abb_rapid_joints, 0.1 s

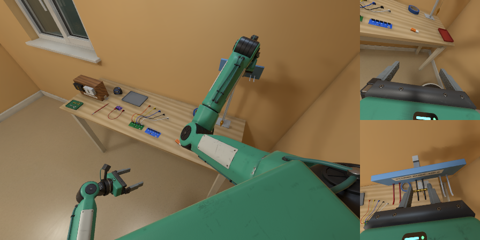R joints 52 -9 43 101 -41 -92 167, 641 -541 495, 42 -43 -80, -71 -70 0, 39. L joints -6 7 -7 97 59 -70 121, 472 87 143, 24 -79 -56, -88 -43 22, 110. Torso joints 915. Camera 128 -28 903, 61 -24 -75, -36 -93 0
T_ROB_R: MoveAbsJ [52.3,-9.4,42.8,101.2,-41.5,-92.3,167.4], vmax, fine, tool0;
T_ROB_R: g_MoveTo 38.7;
T_ROB_L: MoveAbsJ [-5.6,7.3,-6.9,97.0,59.4,-70.0,120.6], vmax, fine, tool0;
T_ROB_L: g_MoveTo 110.0;
Set_torso [915.3];

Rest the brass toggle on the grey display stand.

T_ROB_R: MoveAbsJ [52.2,-9.5,42.9,101.0,-41.6,-92.5,167.3], vmax, fine, tool0;
T_ROB_R: g_MoveTo 29.1;
